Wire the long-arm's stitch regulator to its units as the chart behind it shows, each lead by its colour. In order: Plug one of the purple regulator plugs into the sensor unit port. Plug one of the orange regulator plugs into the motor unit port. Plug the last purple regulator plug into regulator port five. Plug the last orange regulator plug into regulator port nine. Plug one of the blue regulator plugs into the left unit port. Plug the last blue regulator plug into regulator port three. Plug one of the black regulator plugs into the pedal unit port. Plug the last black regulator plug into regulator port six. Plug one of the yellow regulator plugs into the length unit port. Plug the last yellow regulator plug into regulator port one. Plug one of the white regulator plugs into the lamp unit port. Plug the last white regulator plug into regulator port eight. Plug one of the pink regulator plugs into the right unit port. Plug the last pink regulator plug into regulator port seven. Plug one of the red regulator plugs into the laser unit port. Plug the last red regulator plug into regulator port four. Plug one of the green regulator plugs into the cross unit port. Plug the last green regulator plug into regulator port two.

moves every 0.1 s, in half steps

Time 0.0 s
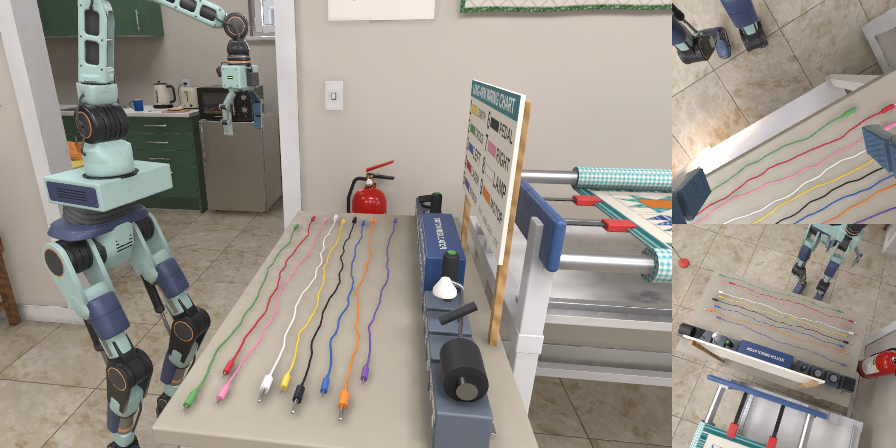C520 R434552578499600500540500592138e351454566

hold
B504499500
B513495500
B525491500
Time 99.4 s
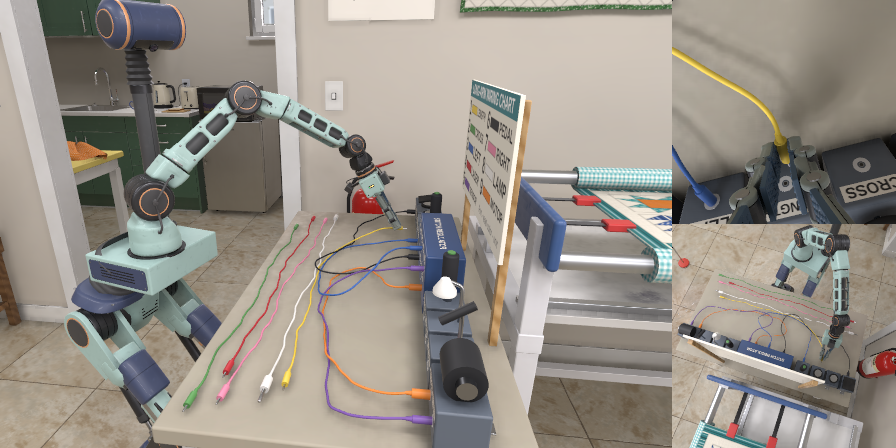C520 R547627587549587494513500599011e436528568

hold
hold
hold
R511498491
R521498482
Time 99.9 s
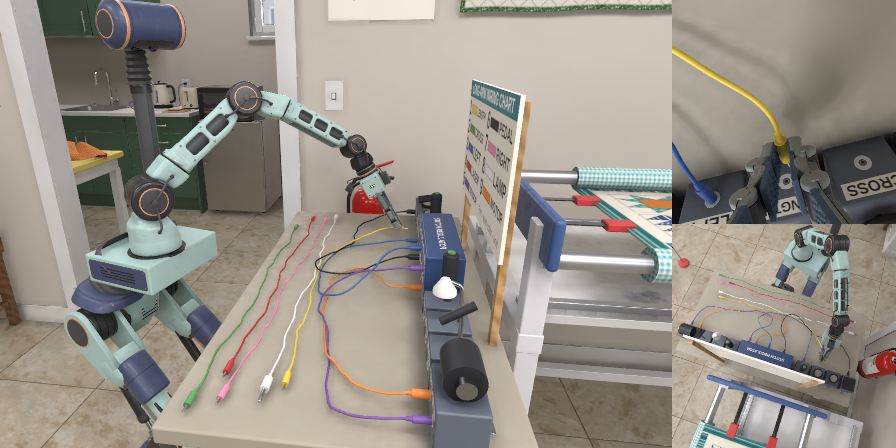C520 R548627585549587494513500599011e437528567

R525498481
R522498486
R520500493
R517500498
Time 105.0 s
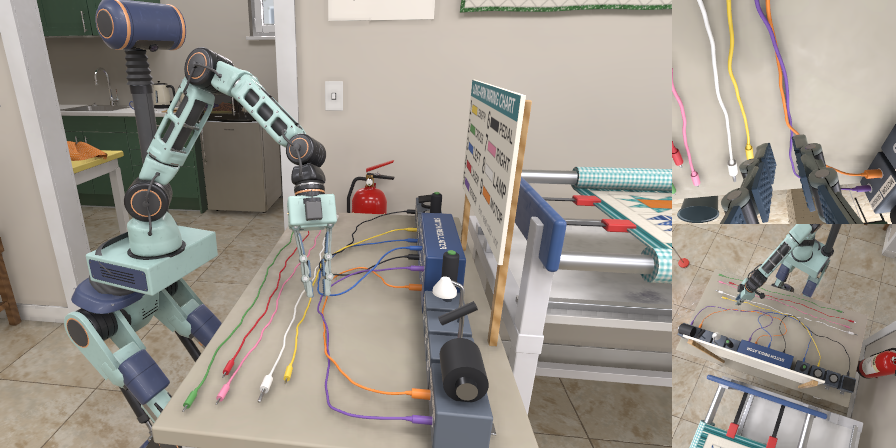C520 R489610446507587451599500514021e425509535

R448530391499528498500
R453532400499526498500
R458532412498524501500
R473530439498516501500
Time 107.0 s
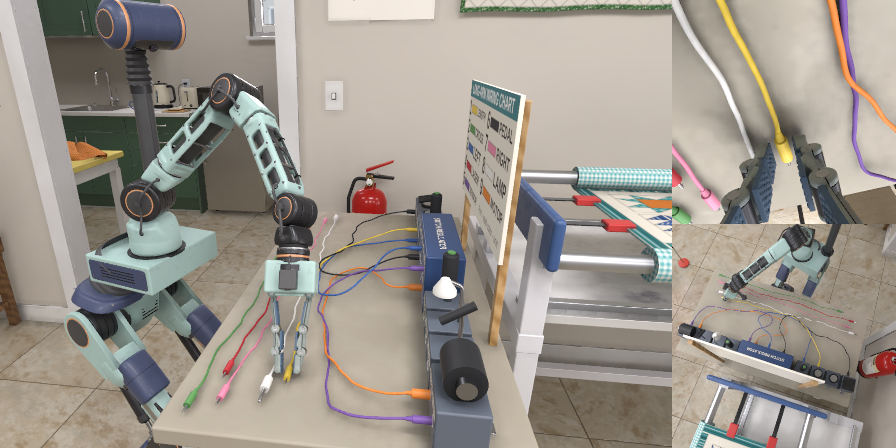C520 R477632421496587450600500492021e442523519

hold
hold
hold
hold
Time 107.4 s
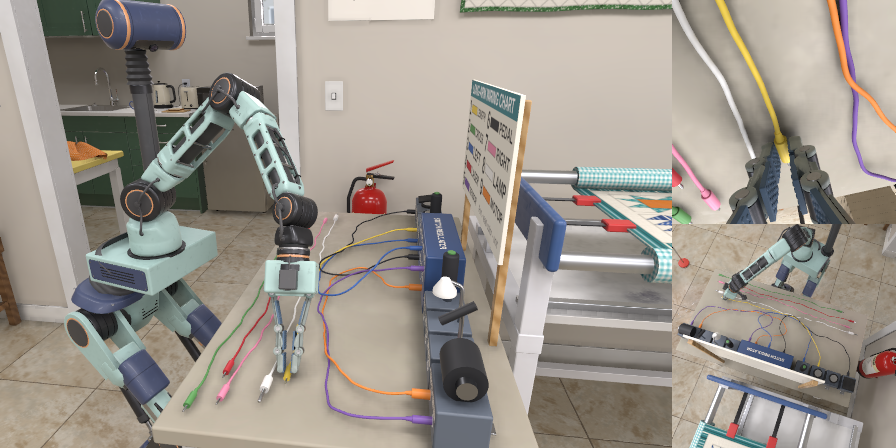C520 R477632421496587450600500492011e442523519

hold
hold
hold
R501472502500498500500
R502444509500494500500
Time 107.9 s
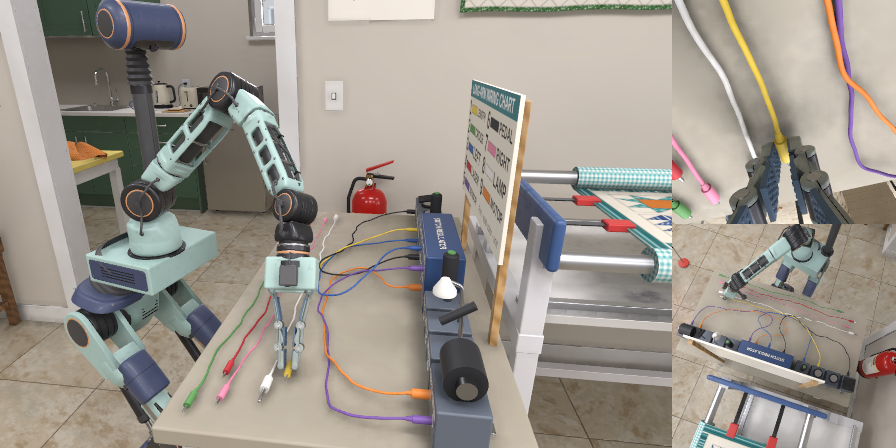C520 R478631421496587450600500493011e441522519

R511432543500482500500
R524440580500472500500
R531454603498468501500
R536468612500464503500
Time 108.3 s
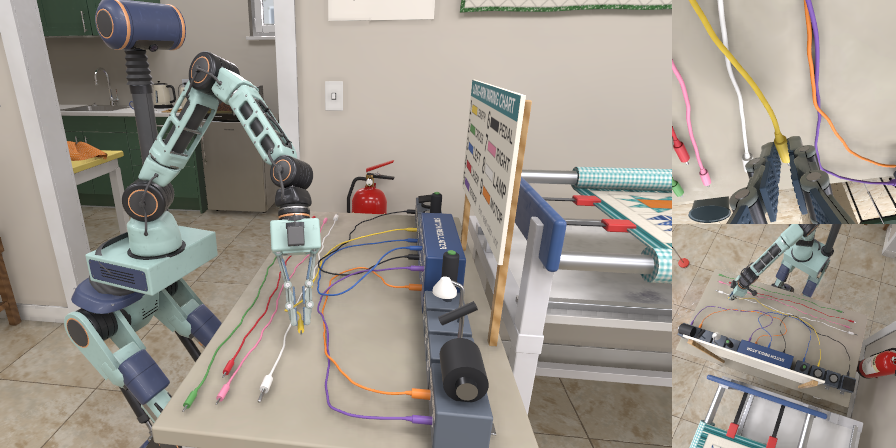C520 R483617439508586450599500515011e429511528

R538478610501464502500
R539482612503464500500
R542484615503464500500
R540486616501464502500
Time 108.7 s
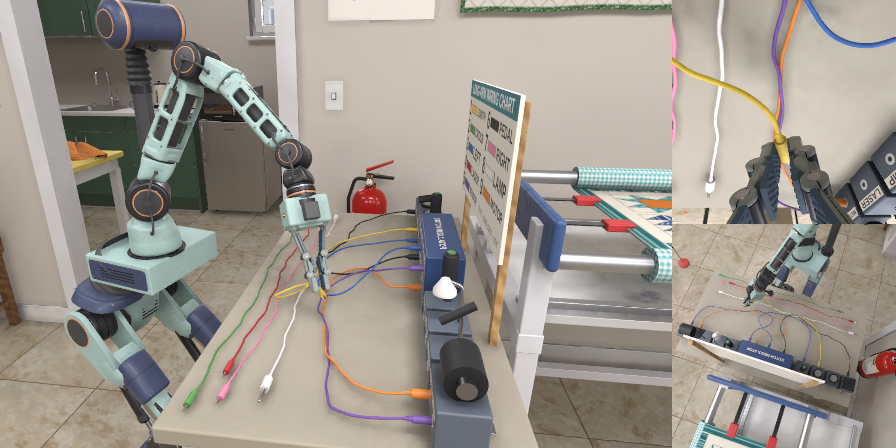C520 R492612464521587454591500542011e417505536

R540486613501464502500
R542486612500464500500
R542486612501462502500
R542484612503462500500
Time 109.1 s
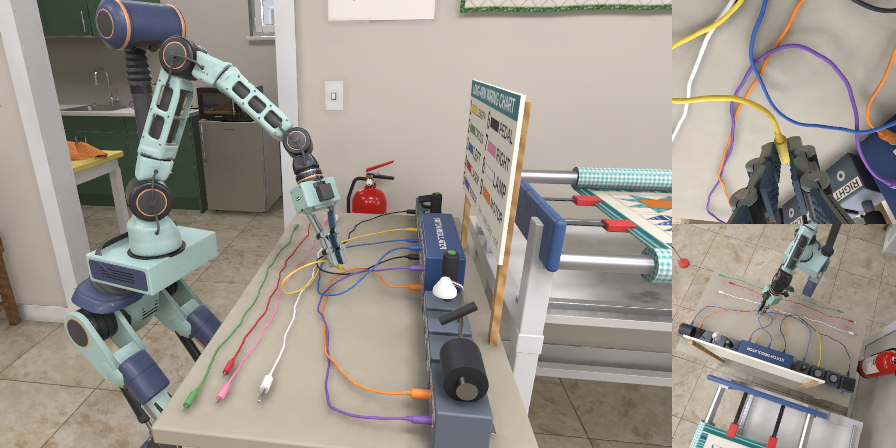C520 R500609488532587462576501565011e409502540

R543484614503462500500
R545484612502464499500
R547486612500462500500
R549484614500460500500
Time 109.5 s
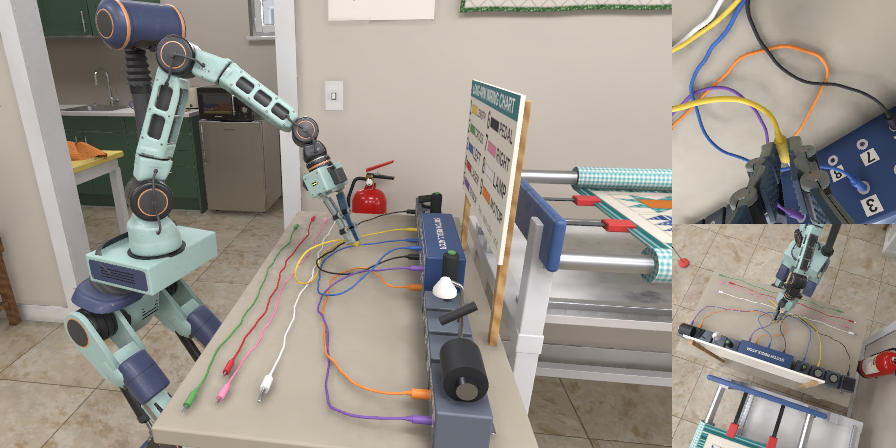C520 R510606513541587472554501584011e406501541

R551486607502462499500
R555488606503462500500
R564494601503462500500
R572500589500464500500
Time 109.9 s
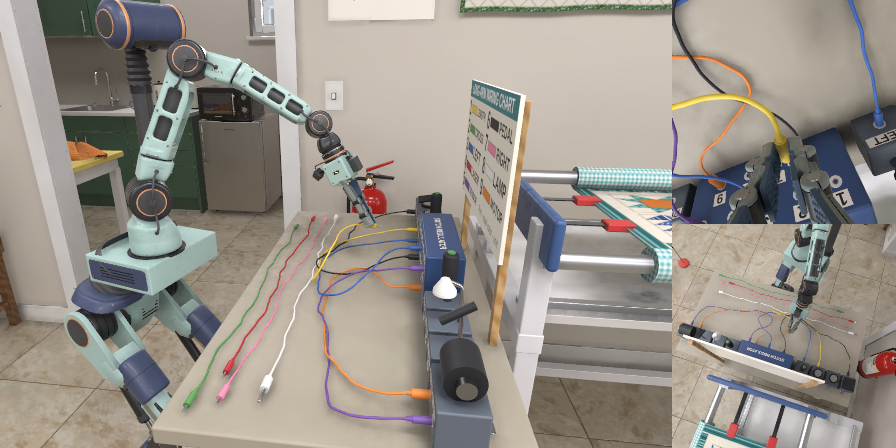C520 R523604536546587486529501596011e410503543

R580514555502470499500
R582524519502476499500
R568526496502484499500
R547518493
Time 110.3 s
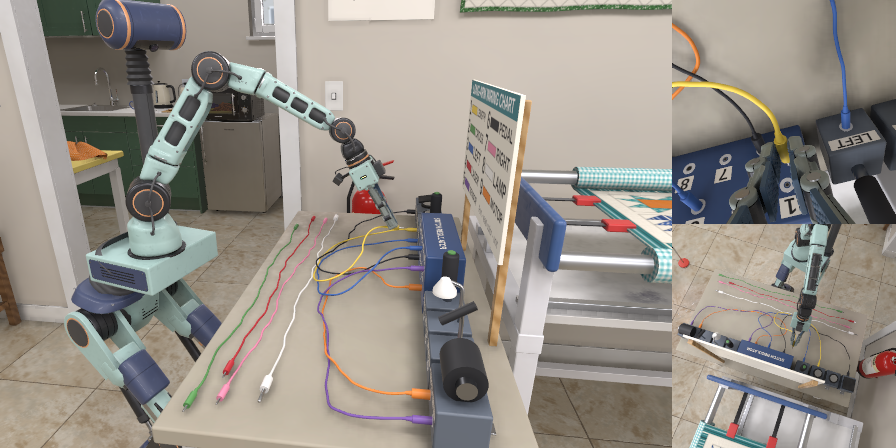C520 R539609541548588493514500599011e424509543

R524510495
hold
hold
hold
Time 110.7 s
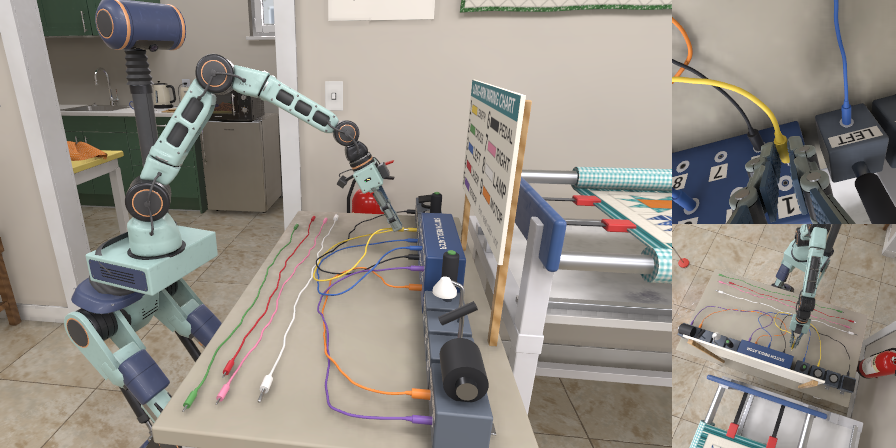C520 R541609540548587493514500599011e427511543

hold
R509498489
R520498483
R524498482
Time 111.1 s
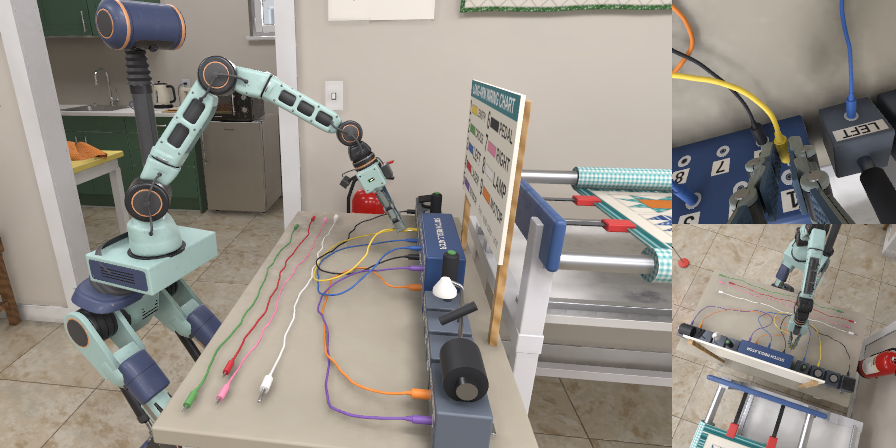C520 R543609538548587493514500599011e428512542

R524498487
R519500491e514510504
R517500496
R516500500
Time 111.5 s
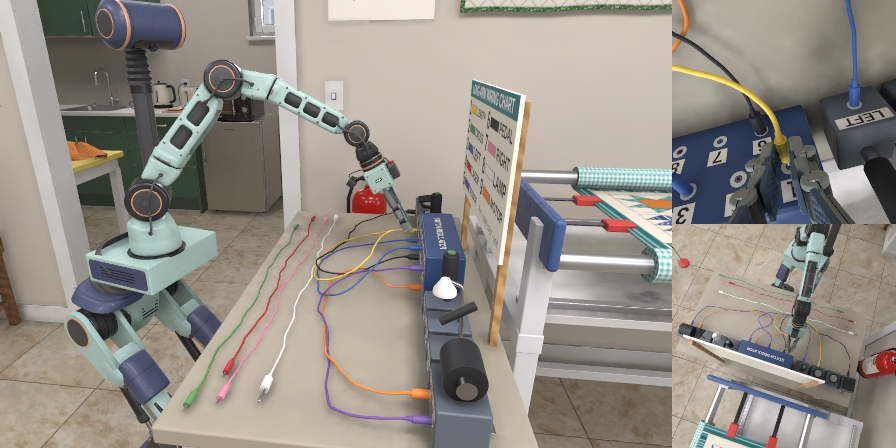C520 R547609536548587493514500599011e432514542

R514500498
R519498497500500497500
R521498497
R524496495499500496500
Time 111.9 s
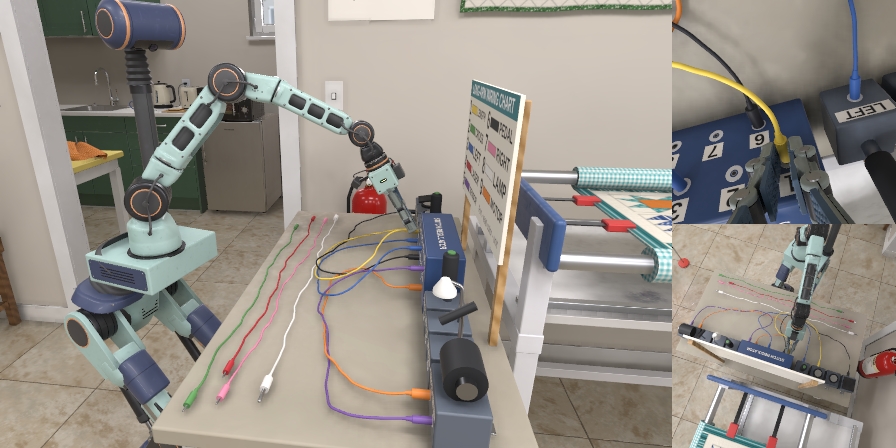C520 R550609536548587493514500599011e434516542

R527496495
R524494495
R520494496
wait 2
R507496499500500494500
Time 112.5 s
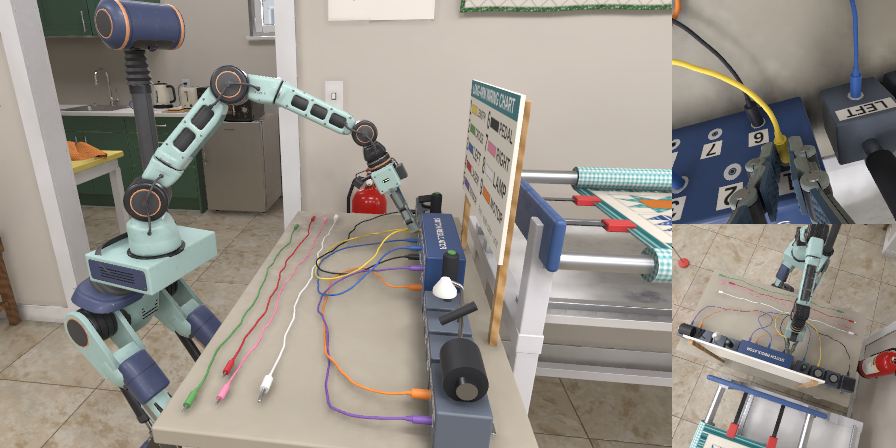C520 R551609536547588493514500599011e436518542

R497498500
R496498501500500497500
hold
hold
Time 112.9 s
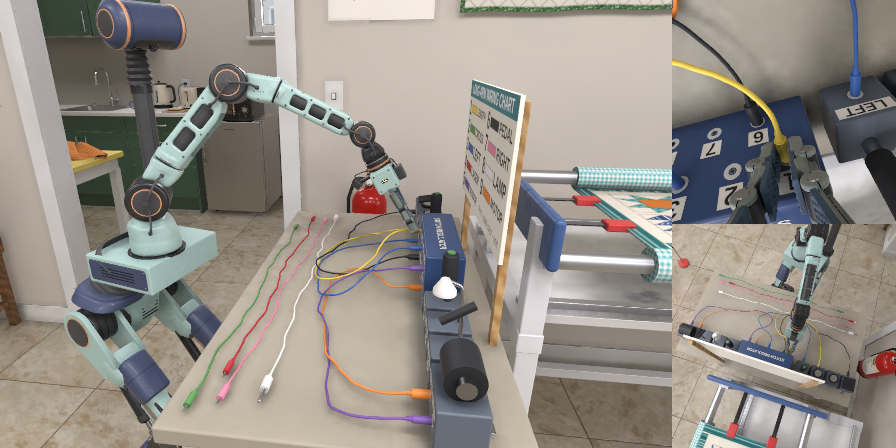C520 R551609536549587493514500599011e435516542

R497498500500500500510
hold
hold
hold
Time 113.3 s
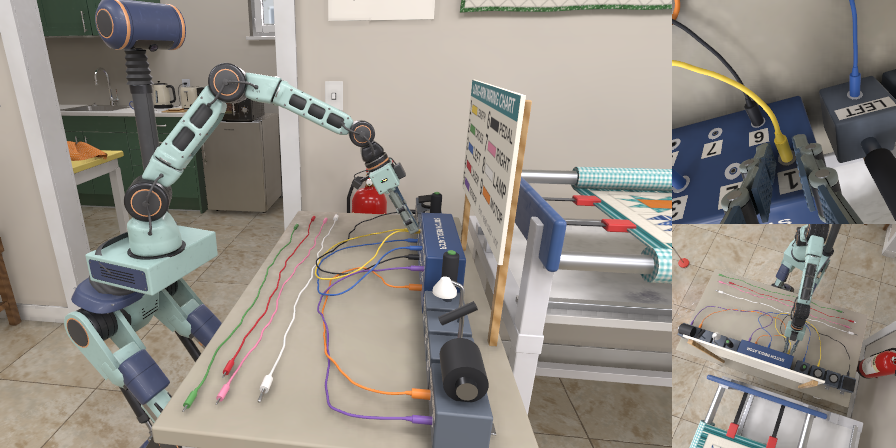C520 R551609536549587493514500599021e434516542

hold
hold
R482480492500504500500
R463462476500512500500
R442460442500524500500
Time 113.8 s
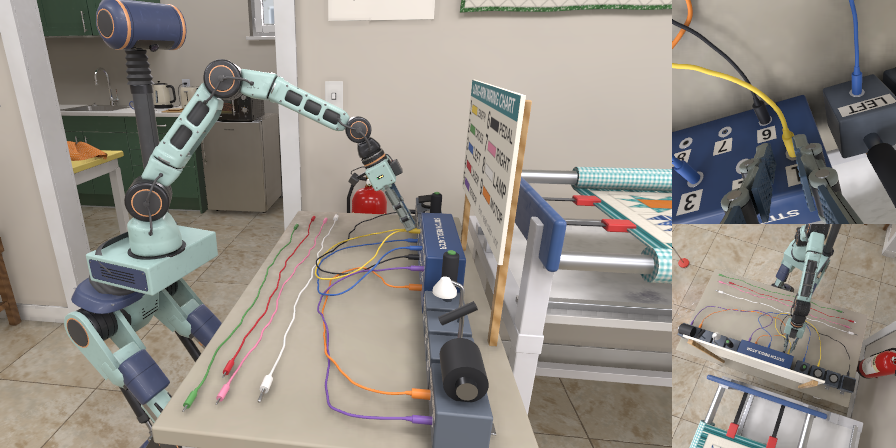C520 R547605533549587491518500598021e430513542

R428480414500534500500
R422494395500540500500
R427504394498540501503
R428512390500542503500
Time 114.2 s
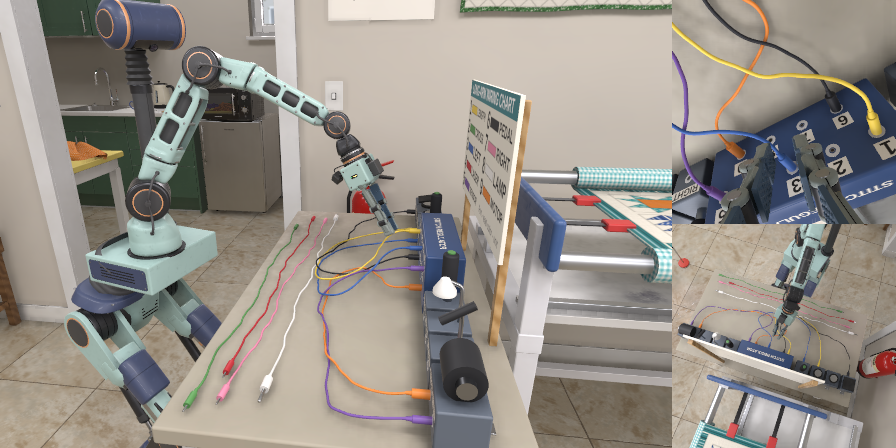C520 R531602513545587478544500590023e420507540

R430514392501540502500
R430516392498540501500
R430516389498540501500
R432516392498542501500
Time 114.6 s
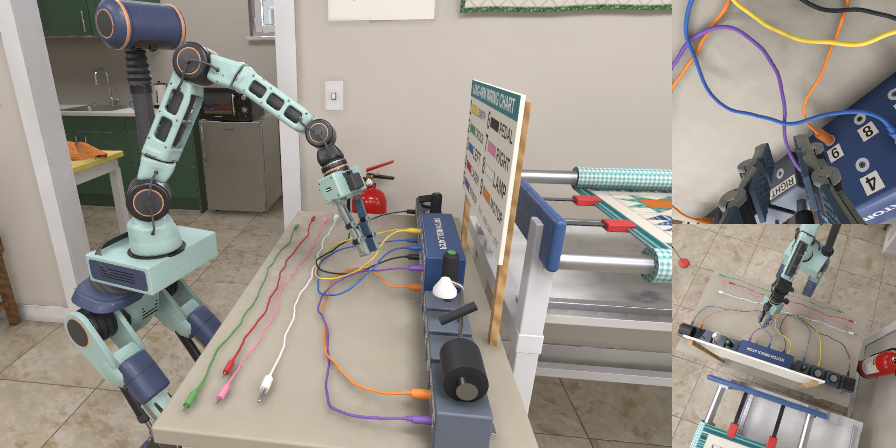C520 R518605492537587468566500575024e416505538

R431516390498542501500
R430518392498540501500
R430516392500540500500e519508494
R431516390500540500500
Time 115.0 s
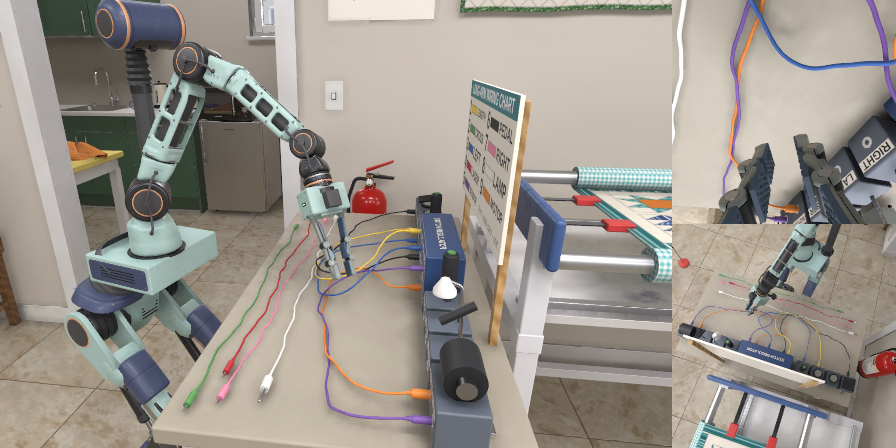C520 R503609468526587458585500552024e418505536

R431516390498540501500
R431516390498540501500
R432516395498540501500
R431516393498540501500
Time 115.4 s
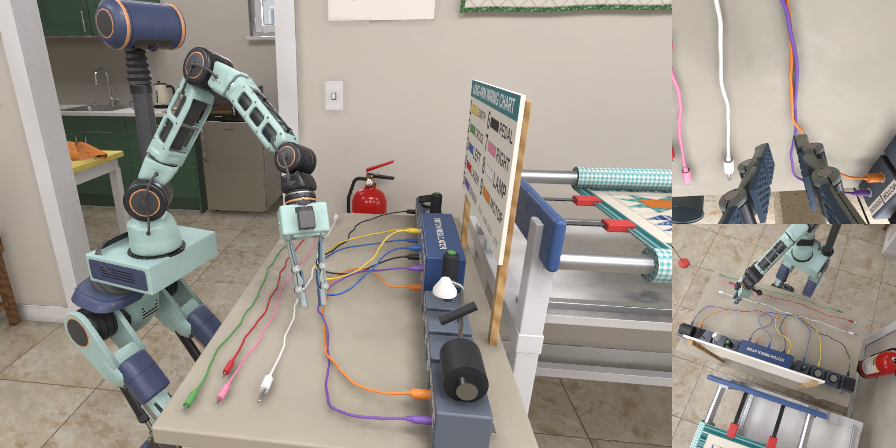C520 R486613441510587452598500521024e426509531

R432518395499540498500
R439520402499536498500
R444520414498532501500
R460520439498522501500
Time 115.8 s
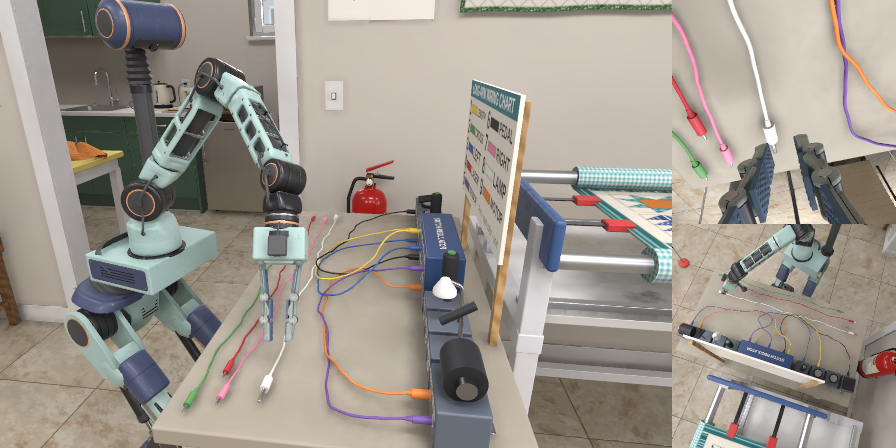C520 R474616422498587451600500496024e434515522

R475518459499514498500
R490510482499506498500
R496504495
hold
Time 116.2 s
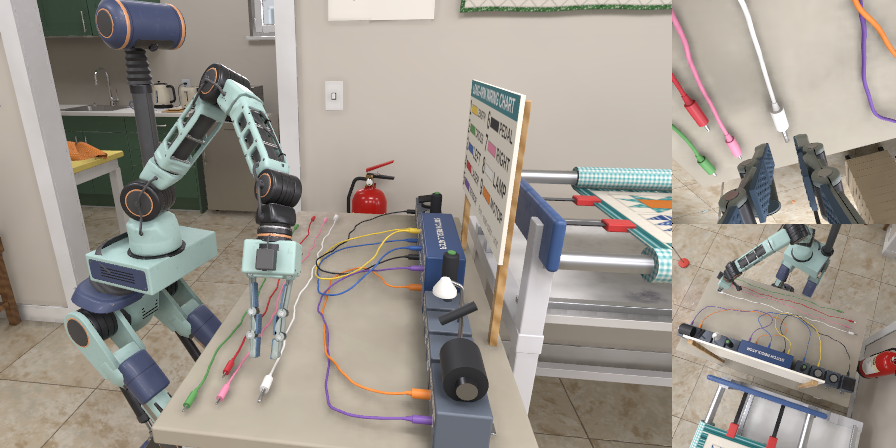C520 R469619415493587451599500486024e436518518

hold
R500512497
R500526494
R500542494
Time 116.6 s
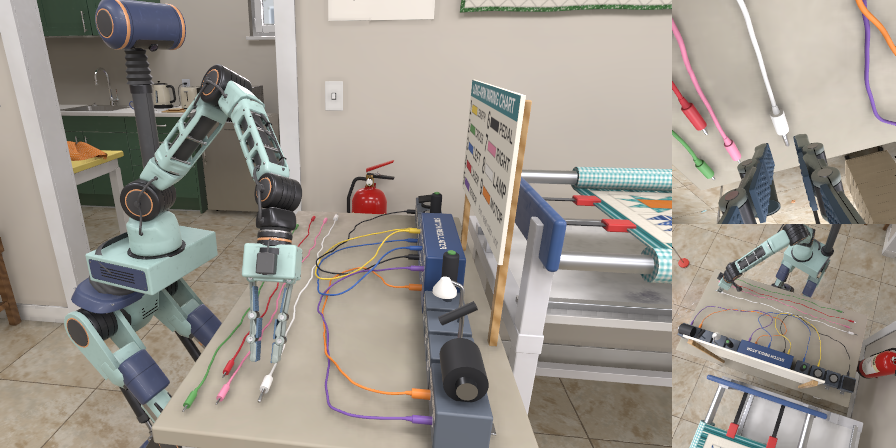C520 R469621414493587450599500487024e438519517

R499548496
R499542496
R502528499
R501516502
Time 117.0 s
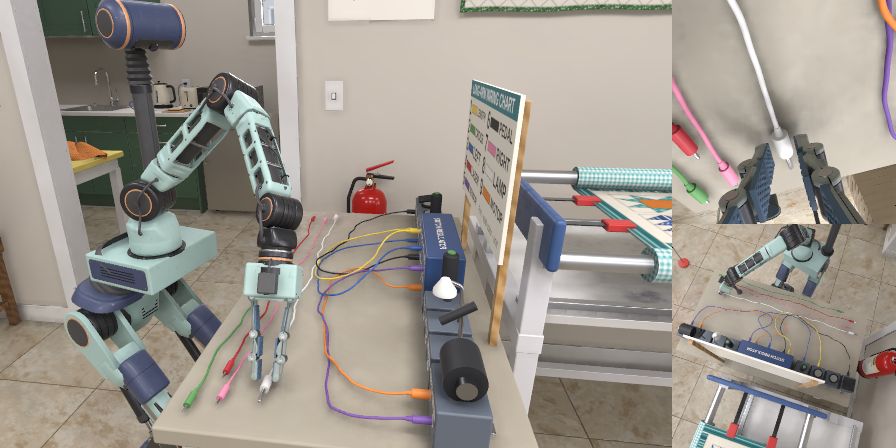C520 R469630413493587450599500487024e441523515

R500512500
hold
hold
R500500500500500500476
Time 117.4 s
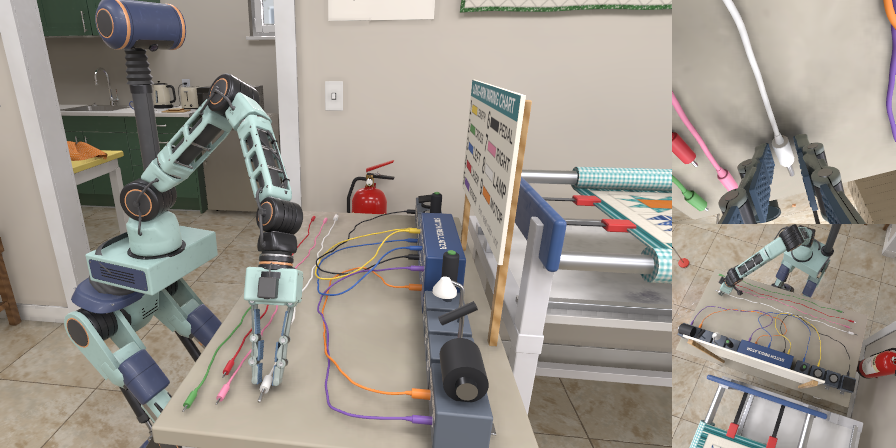C520 R469632413493587450599500487024e442523515

hold
R500500500
hold
hold
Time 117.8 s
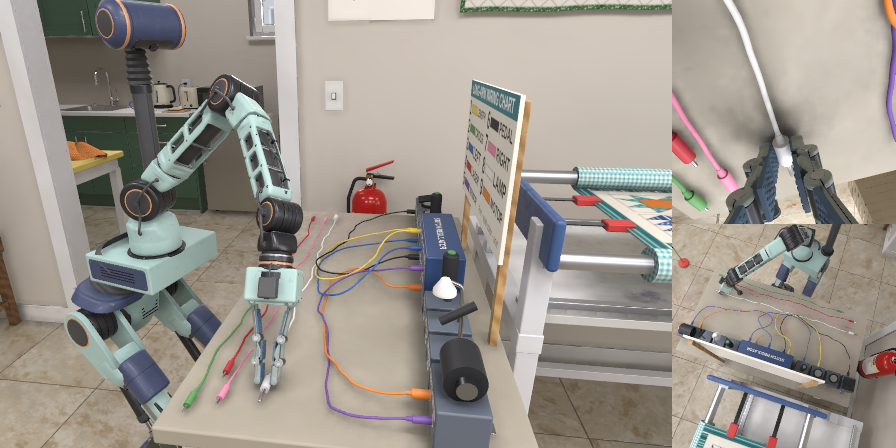C520 R469632413493587450599500487015e442524515

hold
hold
hold
R500472503500496500500
R504446507498490501500
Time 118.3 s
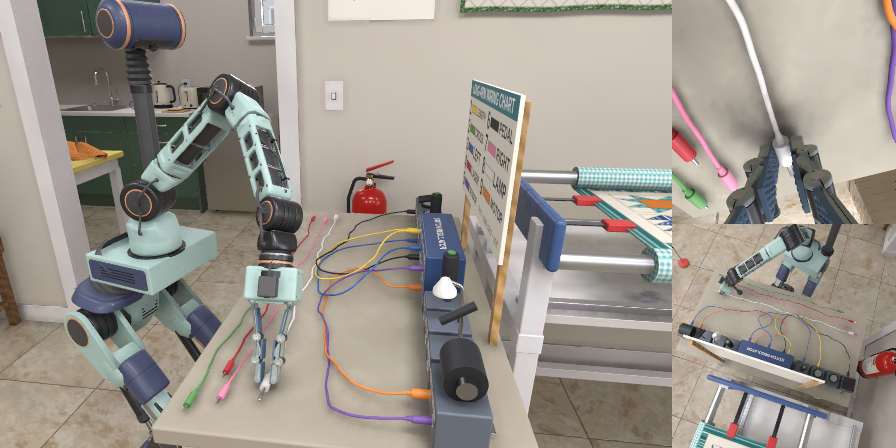C520 R469630413494586450599500488014e441522515

R521438521500474500500
R540448537501456502500
R551460543501448502500
R558472545500448500500
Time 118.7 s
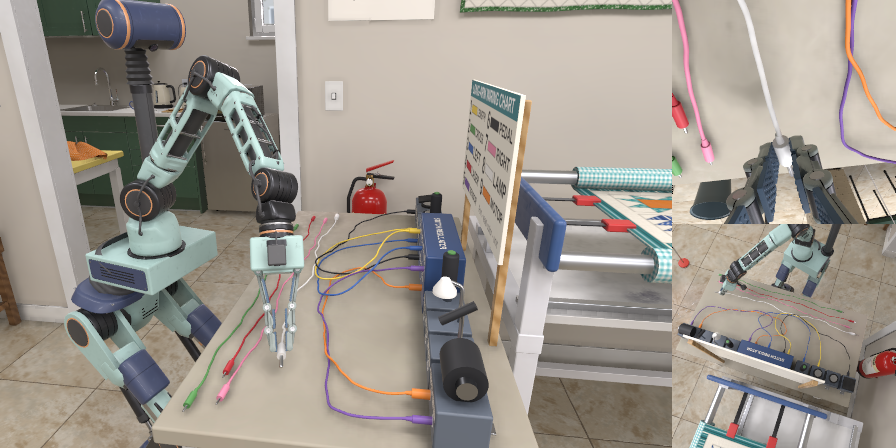C520 R475620419505587450599500511014e429512518

R561480543500448500500
R561484540500448500500
R564486537502446499500
R567486537502446499500
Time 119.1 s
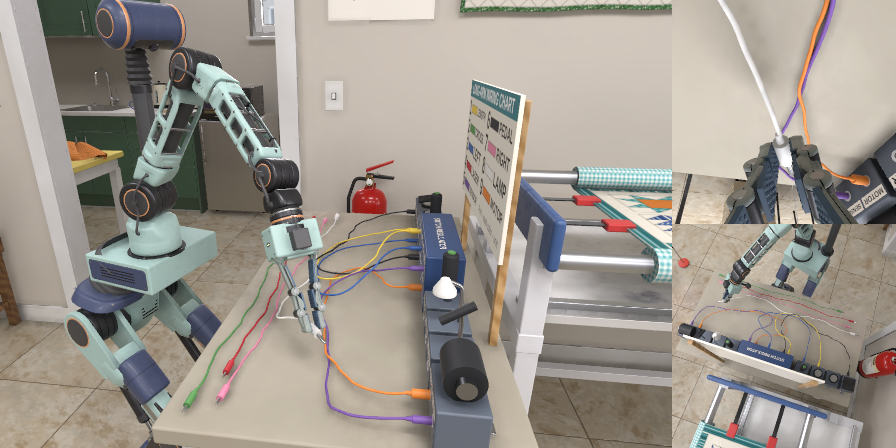C520 R488615428524587456587501549014e421508514

R567488534500448500500
R569492533500448500500
R570496532502448499500
R573498529502446499500
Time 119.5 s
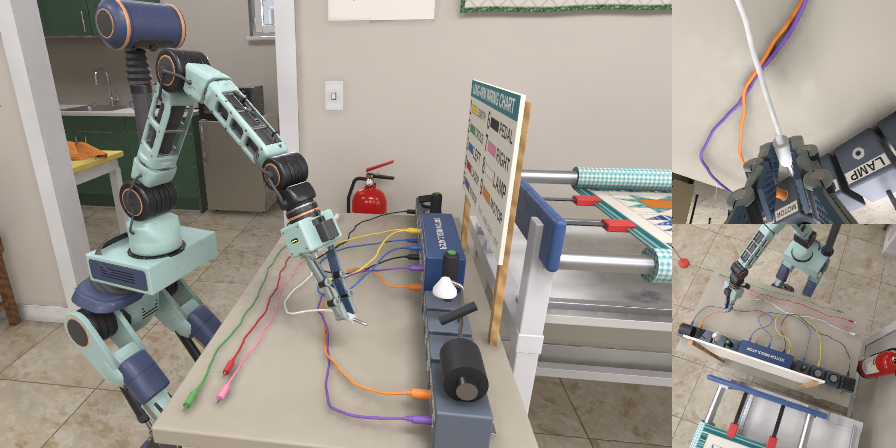C520 R505613437540587471558501582014e418508506

R575504528500446500500
R573516524500448500500
R557540514502454499500
R540558503502462499500
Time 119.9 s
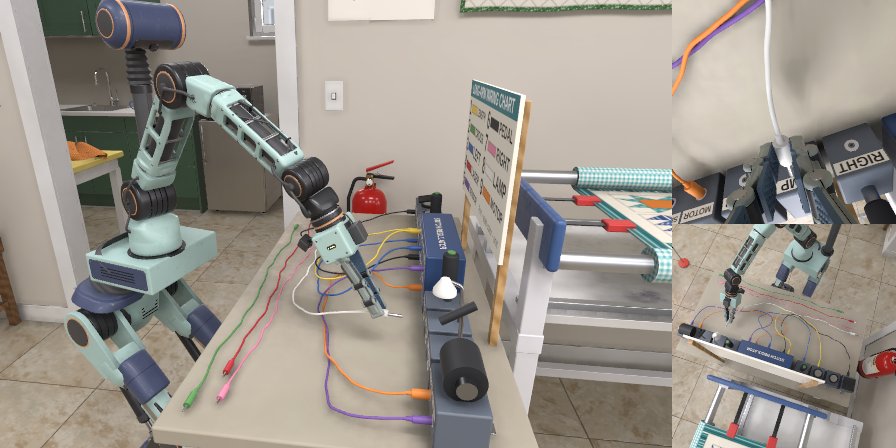C520 R519616442547587486527501596014e421515493

R521558497500478497500
R509546498499492498500
R501524502
hold
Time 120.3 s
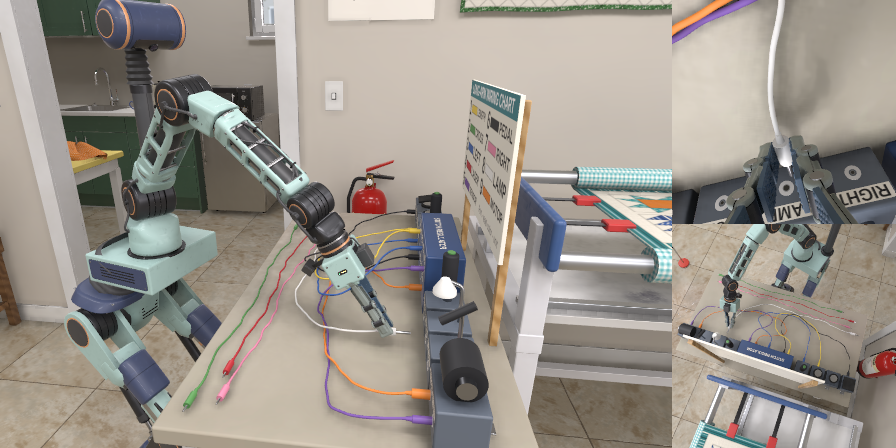C520 R523627442549587493513500599014e423521486

hold
hold
R509500489
R518500481
